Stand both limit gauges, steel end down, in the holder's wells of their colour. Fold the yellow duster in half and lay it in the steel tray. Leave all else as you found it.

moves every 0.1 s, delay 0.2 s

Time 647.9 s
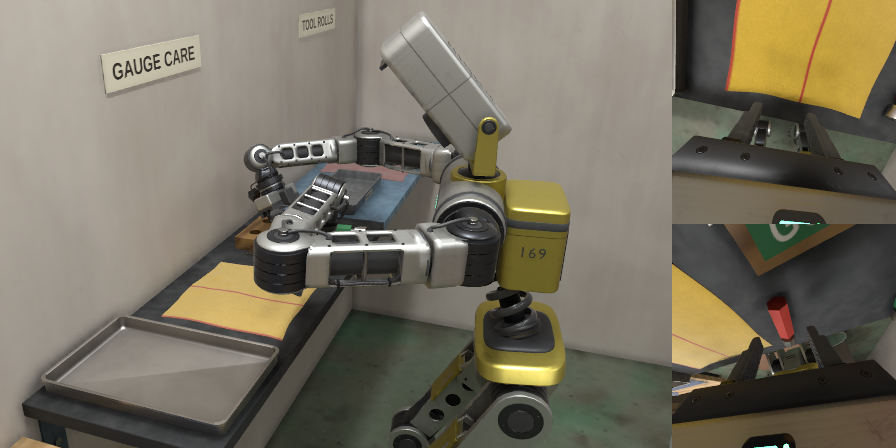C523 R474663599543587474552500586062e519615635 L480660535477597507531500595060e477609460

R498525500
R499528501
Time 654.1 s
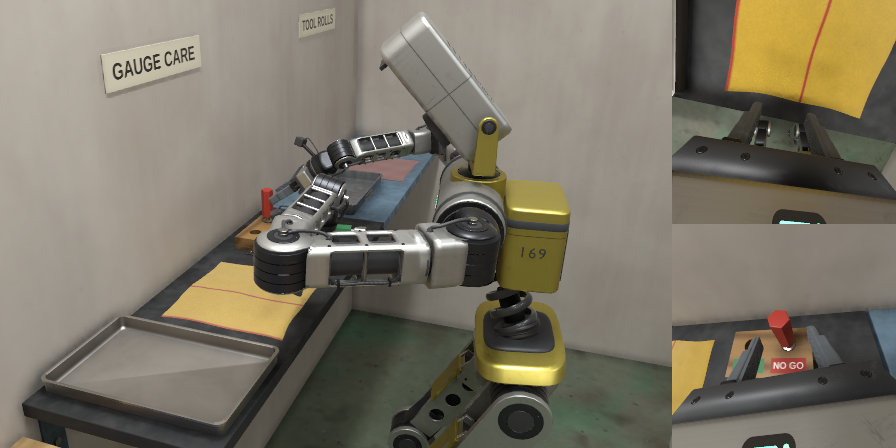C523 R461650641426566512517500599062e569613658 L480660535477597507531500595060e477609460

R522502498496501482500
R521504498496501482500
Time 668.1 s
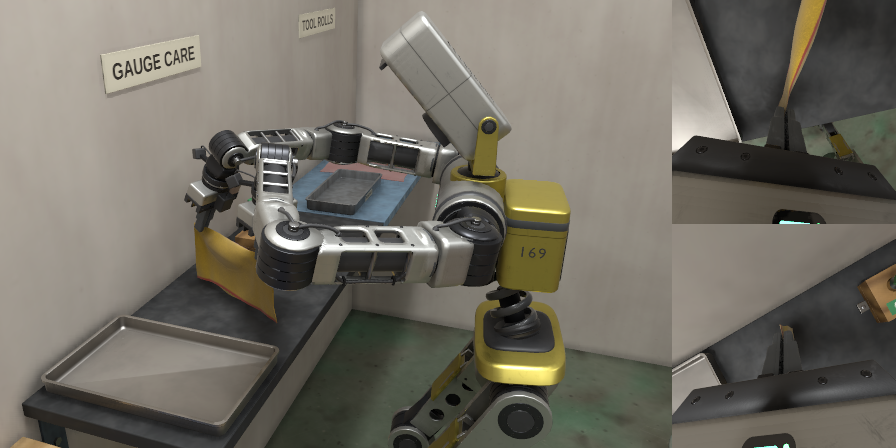C523 R423637567465589529564500577002e500599594 L458638526487598516576500565002e481601450

R502491501501505500500 L495491493500506500500
hold
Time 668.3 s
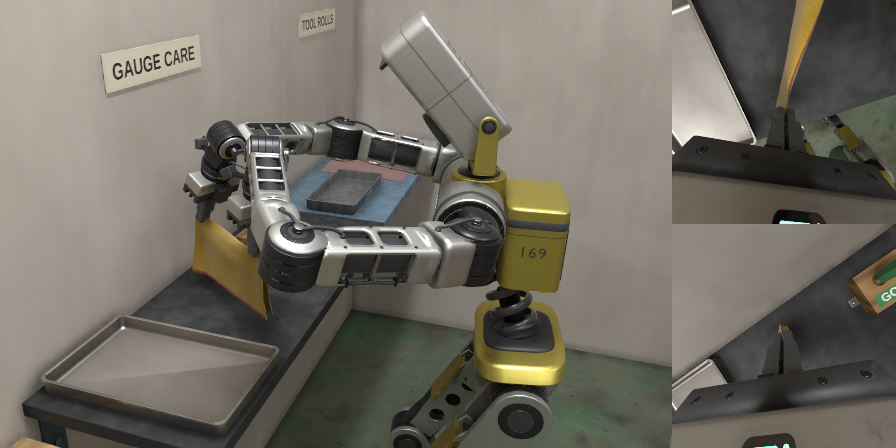C523 R424635567467589530568501573002e500597592 L457635524488598517580500560002e482600447

hold
hold
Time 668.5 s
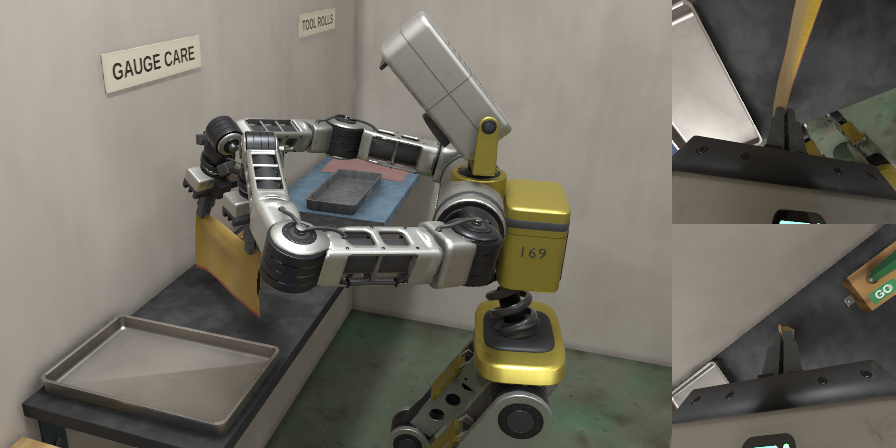C523 R424634567467589531569500572002e500597591 L456635523488598517581500559002e482600447

hold
hold
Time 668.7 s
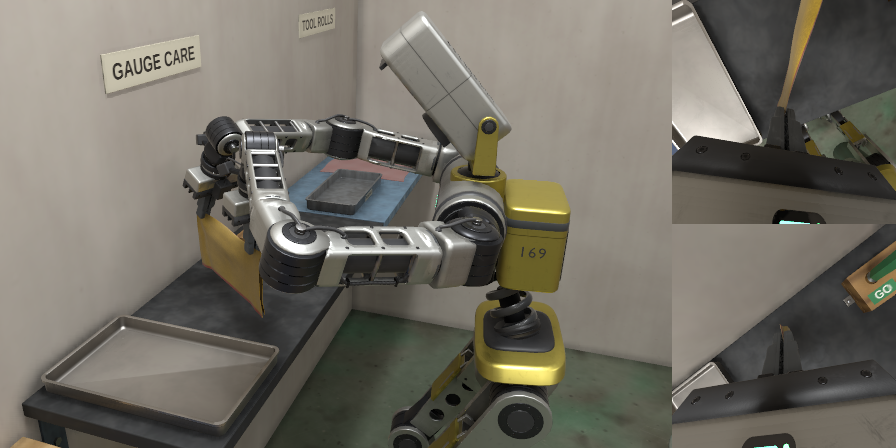C523 R424634567467589531569500572002e500597591 L456635523488598517581500559002e482600447

B501500503
B505500512
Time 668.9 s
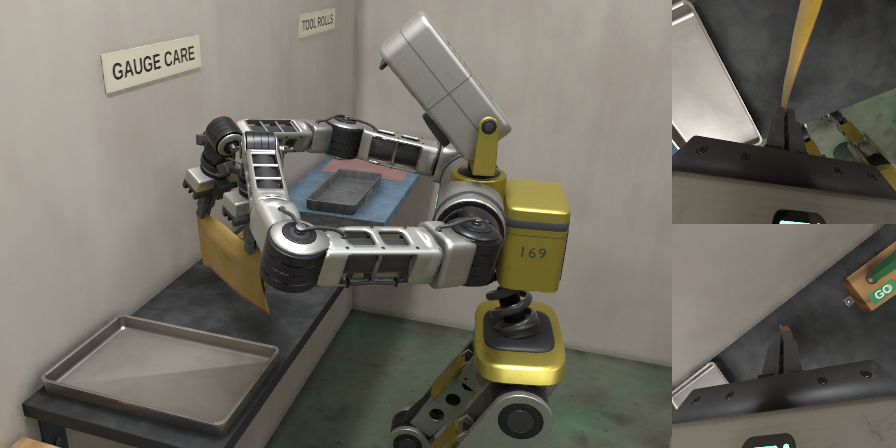C523 R424634567467589531569500572002e500597591 L456635523488598517581500559002e482600447

B510500526
B515501539
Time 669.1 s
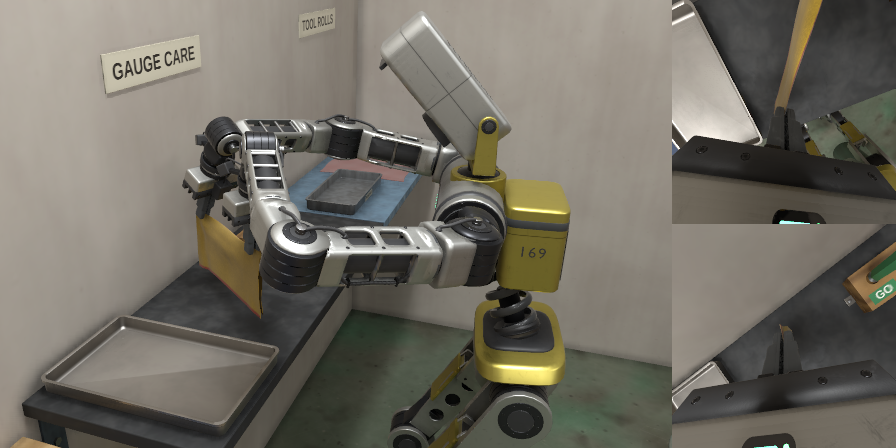C523 R423634565467589531568500573002e498597591 L456635522487598516580500560002e482600446

R499500499 L499500498 B520501550
R499500498 B524501559
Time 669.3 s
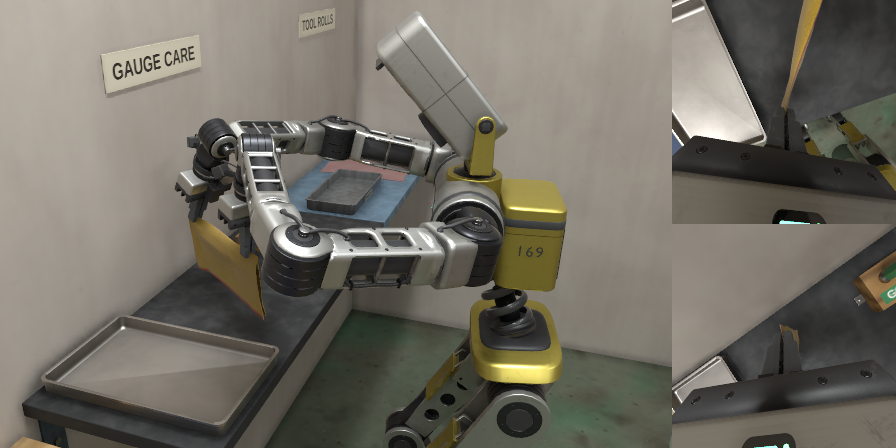C523 R416634554464589528562500578002e492597587 L452635514486598515575500566002e484600441

B527501566
B528502571
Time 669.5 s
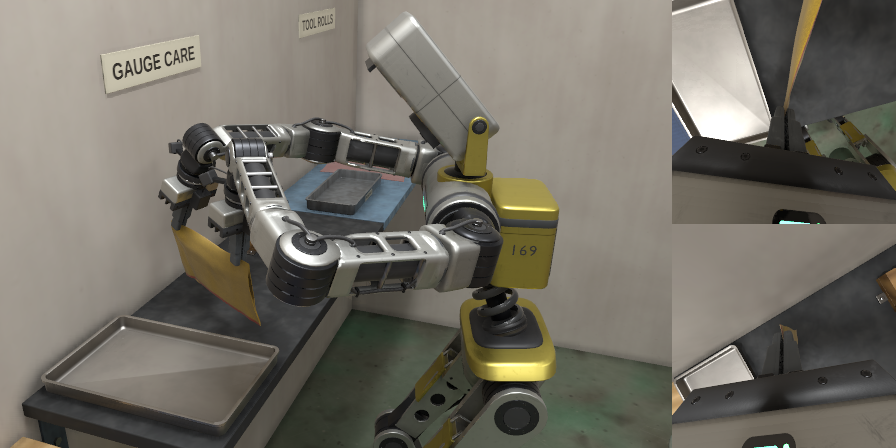C523 R409634539462589525554500584002e482597579 L449635503485598514568500573002e487600434

B529502573
B529502573
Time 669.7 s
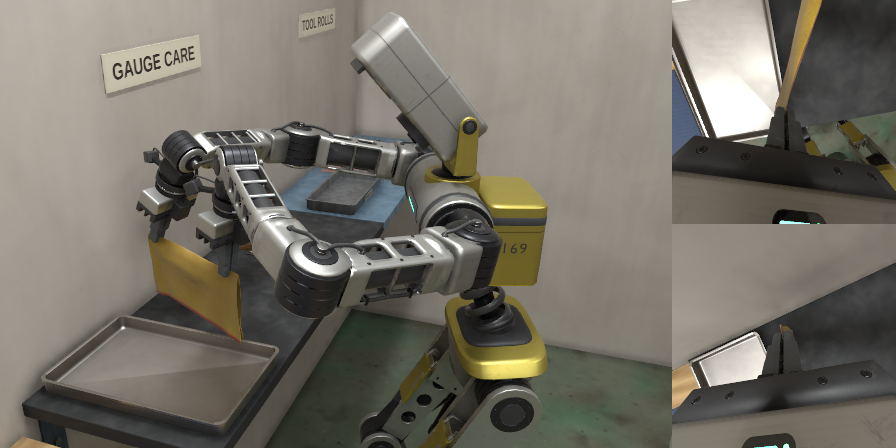C523 R402634522459589520545500589002e470597570 L446635490483598512559500580002e491600426

B528502571
B526502566
